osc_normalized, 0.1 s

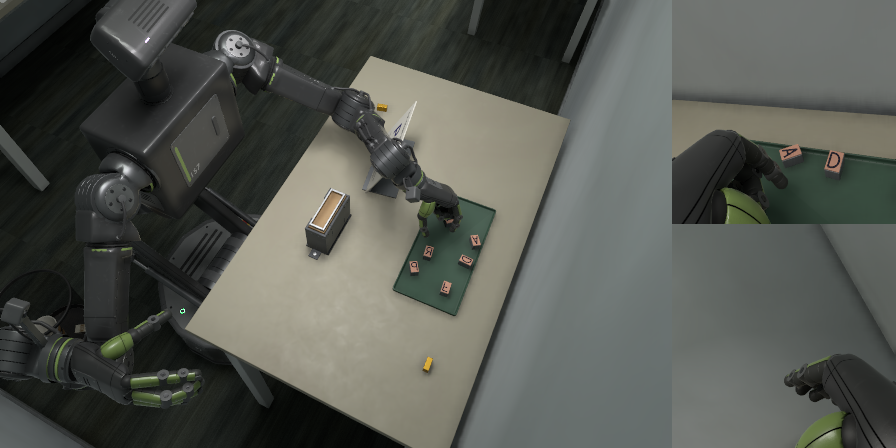R 390 -414 367, 52 82 -24, 85 -49 17, 96, tips 15 -12 123, 21 106 124, 4 106 125, -13 107 122, -28 104 102. L 621 117 62, 23 -29 -93, -79 -62 0, 29, tips 15 -16 125, 15 -77 125, 6 -44 74, -10 -40 66, -22 -40 60. Base. Camera 715 -511 1079, -26 45 -85, 89 46 -3

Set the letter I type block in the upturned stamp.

[0.000, 0.000, 0.000, 0.000, 0.000, 0.000, -1.00, 0.000, 0.000, 0.000, 0.000, 0.000, 0.000, 0.000, 0.000, 0.000, 0.000, 0.000, 0.000, 0.000, 0.000, 0.000, 0.002, 0.033, 0.011, 0.000, 0.000, 0.000, 0.38, 0.000, 0.000, 0.000, 0.000, 0.000, 0.000, 0.000, 0.000, 0.000, 0.000, 0.000, 0.000, 0.000, 0.000, 0.000, 0.000, 0.000, 0.000]
